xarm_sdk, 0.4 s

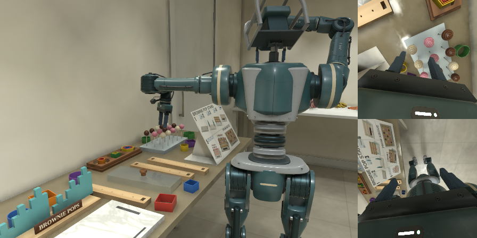R 288 2 502, 0 0 -100, 0 -100 0, 110. L 271 577 164, -10 11 -99, 74 67 0, 59. Base. Camera -1171 66 527, 94 27 -21, 27 -96 -2
right.set_servo_cartesian([287.9, 2.3, 501.5, -180.0, -0.1, 0.0])
right.set_gripper_position(850)
left.set_servo_cartesian([271.0, 576.9, 164.2, 180.0, -8.3, 132.2])
left.set_gripper_position(457)
base.move(0.0, 0.0, 0.0)

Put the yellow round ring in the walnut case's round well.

right.set_servo_cartesian([288.4, 2.3, 501.3, -180.0, 0.0, 0.0])
left.set_servo_cartesian([315.2, 489.2, 153.8, 179.8, -11.4, 130.0])
base.move(-0.1, 0.0, 0.0)
